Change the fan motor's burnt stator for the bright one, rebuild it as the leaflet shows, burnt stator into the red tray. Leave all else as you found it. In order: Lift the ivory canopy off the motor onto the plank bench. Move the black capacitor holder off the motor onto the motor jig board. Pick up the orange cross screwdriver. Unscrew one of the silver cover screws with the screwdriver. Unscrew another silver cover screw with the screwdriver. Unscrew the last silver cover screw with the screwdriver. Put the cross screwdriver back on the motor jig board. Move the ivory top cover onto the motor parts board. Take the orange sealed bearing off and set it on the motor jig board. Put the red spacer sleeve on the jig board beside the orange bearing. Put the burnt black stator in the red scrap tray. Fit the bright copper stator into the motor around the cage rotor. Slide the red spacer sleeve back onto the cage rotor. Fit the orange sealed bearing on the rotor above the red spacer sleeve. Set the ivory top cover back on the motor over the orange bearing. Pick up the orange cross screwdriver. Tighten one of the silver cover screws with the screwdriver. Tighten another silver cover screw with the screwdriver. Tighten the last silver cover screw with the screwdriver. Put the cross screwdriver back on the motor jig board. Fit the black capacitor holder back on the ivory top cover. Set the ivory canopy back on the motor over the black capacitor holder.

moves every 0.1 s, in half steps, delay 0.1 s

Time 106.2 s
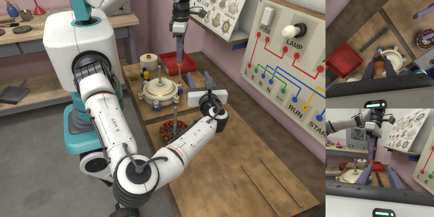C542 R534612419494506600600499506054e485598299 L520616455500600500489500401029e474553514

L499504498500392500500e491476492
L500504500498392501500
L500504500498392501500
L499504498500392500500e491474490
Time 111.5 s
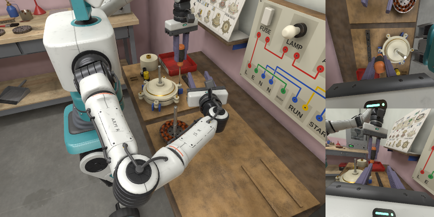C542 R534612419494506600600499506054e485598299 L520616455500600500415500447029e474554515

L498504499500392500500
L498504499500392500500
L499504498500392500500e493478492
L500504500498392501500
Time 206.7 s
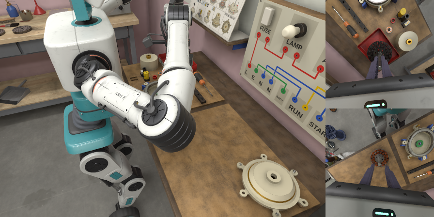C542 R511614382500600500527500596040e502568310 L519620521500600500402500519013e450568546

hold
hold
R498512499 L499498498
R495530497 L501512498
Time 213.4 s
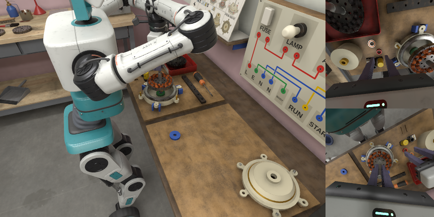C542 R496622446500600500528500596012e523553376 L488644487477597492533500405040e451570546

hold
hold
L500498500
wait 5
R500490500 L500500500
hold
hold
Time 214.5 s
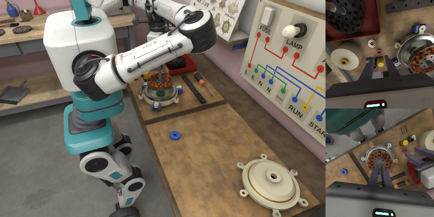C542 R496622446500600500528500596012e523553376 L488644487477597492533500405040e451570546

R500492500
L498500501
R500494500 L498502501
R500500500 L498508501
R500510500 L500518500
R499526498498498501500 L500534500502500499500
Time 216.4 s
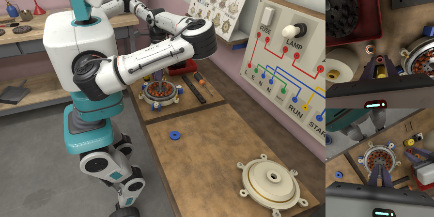C542 R496634447500600500527500596012e525559378 L488660487478597492533500405026e453578546

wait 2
R502504499
R502500499
R502494499
R502490499
R500488500
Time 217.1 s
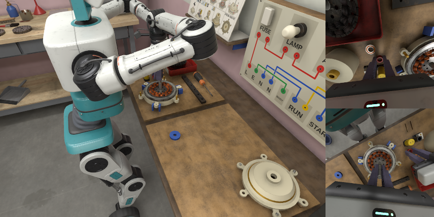C542 R496635447500600500527500596012e525559378 L488660487477597492533500405024e453578546

hold
hold
R500496500499500498527
hold
hold
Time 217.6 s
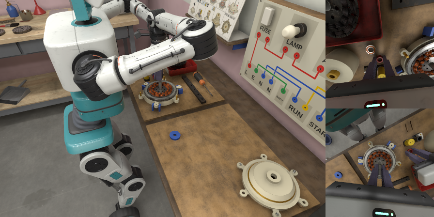C542 R496635447500600500527500596012e525559378 L488660487477597492533500405024e453578546

L500500500
hold
hold
R499502498
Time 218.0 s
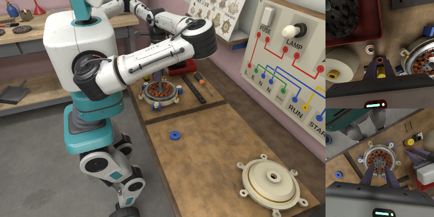C542 R496634447500600500527500596039e525559378 L488660487477597492533500405024e453578546

hold
R508500498
R519500494
R540498486500502500518
R562496476500506500500
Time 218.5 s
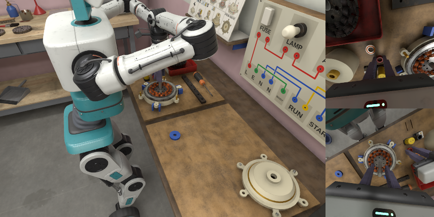C542 R498634446501600499527500596039e525559377 L488660487477597492533500405024e453578546

R571492458500516500500e504500436
R565490439500528500500e500496421
R556490427500534500500e495498412 L500492500
R551490425500538500500 L500480500
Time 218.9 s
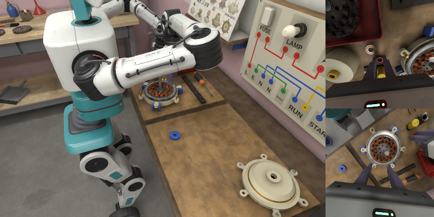C542 R510633439500600500535500594057e526560363 L488660487477597492533500405024e453578546

R550490423499538498500 L500458500e498476499
R553488424498538499500 L500432500e492462500
R551488425498538501500 L499412496e491456498
R551490425500538500500 L502400491
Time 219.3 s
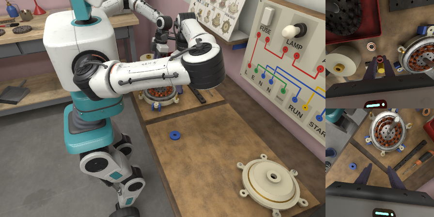C542 R521631422500600500560500580057e523561345 L488653487478597492533500405024e452573546

R552490422499538498500 L508398479
R553488424499538498500 L515404460
R553488424498538501500 L522416441
R553490424498538501500e471506452 L527428428
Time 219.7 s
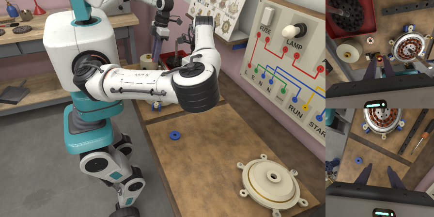C542 R532628405500600500581500559057e516564329 L489631484478597492533500405024e453563543

R551490425500538500500 L530440418e552458437
R551488425499538498500 L532450411e552462430
R553490424498538499500 L532464409e550474429
R553490424500536500500 L531482414e546484430
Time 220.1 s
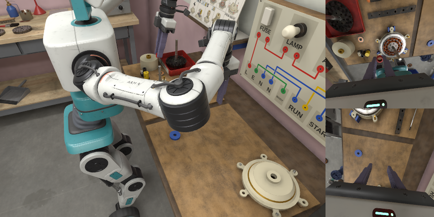C542 R545625386500600500596500530057e510565319 L496615465477597493532501405024e465554529

R551490425500536500500 L525492430
R551490425498538499500 L515498452
R551490425498538499500 L507502475
R553492424499538498500 L504502493
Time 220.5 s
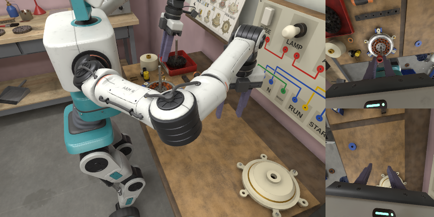C542 R554623371500600500600500505057e506568314 L500612450477597493532501405024e473552516

R555498423499538498500
R557506423500538500500
R558514422500538500500 L500500500
R562522419498538499500
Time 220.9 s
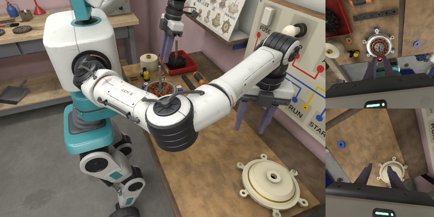C542 R567623351500600500596500472057e505569313 L501612448478597492533500405024e473552515

R560528422498536499500e515500514
R558530429499532498500e518498520
R548524442499526498500
R532516461498518499500
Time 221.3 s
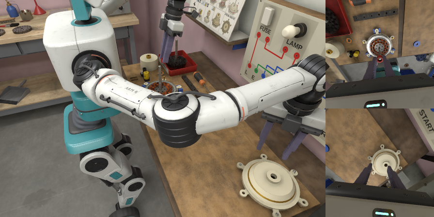C542 R580628334499600500585501447057e508570316 L501612448478597492533500405024e473552515

R520508482497508497500
R508504493
R502500499499500498500
hold
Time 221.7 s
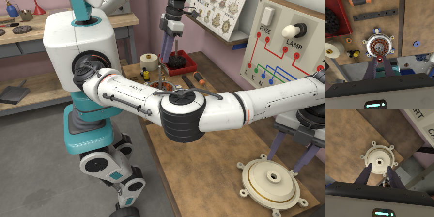C542 R584631328500600499580500440057e510570318 L501612448477597492533500405024e473552515

hold
hold
L491502497
L479506492
L476512490
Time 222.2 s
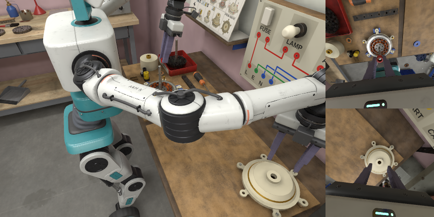C542 R584631328501600499580499440057e510570318 L501612448477597492533500405024e473552515

L481522493498500501500
L491532497
L496538499
L500554500
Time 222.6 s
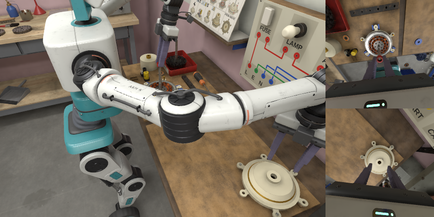C542 R584631328501600499580499440057e510570318 L496616446478597492533500405024e473554517

L500572500e509526503
L500580500
L500578500
L500564500
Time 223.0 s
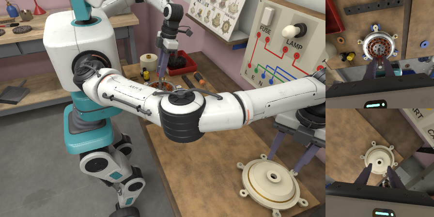C542 R584631329501600499580499440057e510570318 L496629446477597492533500405024e475560517

L500546500
L502540499
L502536499
L500530500
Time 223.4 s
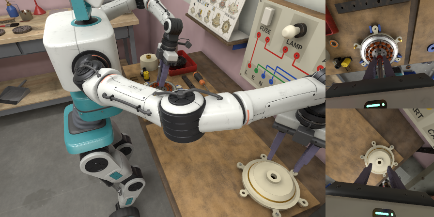C542 R584631328501600499580499440057e510570318 L496644446477597492532500405024e477566518

L500524500
L500514500
hold
hold
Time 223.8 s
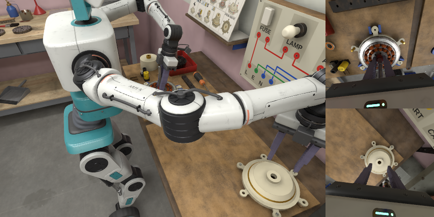C542 R584631328501600499580499440057e510570318 L496649447477597492533500405024e477569518

L500500500500500500510
hold
hold
hold
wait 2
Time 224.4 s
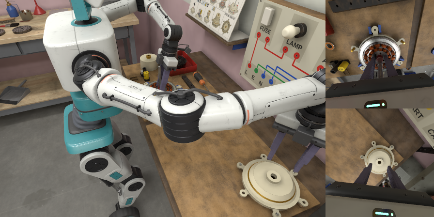C542 R584631328501600499580499440057e510570318 L496649446477597492533500405034e477569518

L500498500
L500488500e499486496
L502476501
L516464506
L531458514500500500516
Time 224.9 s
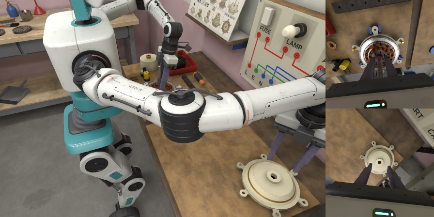C542 R584631328501600499580499440057e510570318 L497645447477597492533500405034e477567517

L545466533501500498500
L551480554503500495500
L526492576505500490500
L494498592506500484500e447482568
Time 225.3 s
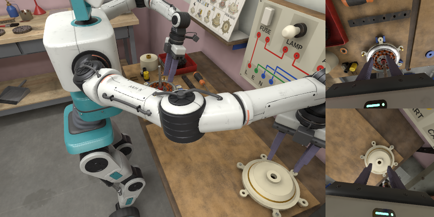C542 R584631328501600499580499440057e510570318 L505639453479597492533500406050e476565519

L476500601507500481500e429480579
R498500501 L474502602507500481500e425492576
L474506597506500484500e422500569
L476510595506500486500e422504561
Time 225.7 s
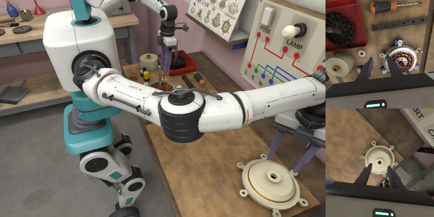C542 R584631329501600499580499440057e510570318 L502639475492600497533499406050e462562536

L475518585506500492500e431510549
L477526569503500497500
L484526546
L490520528
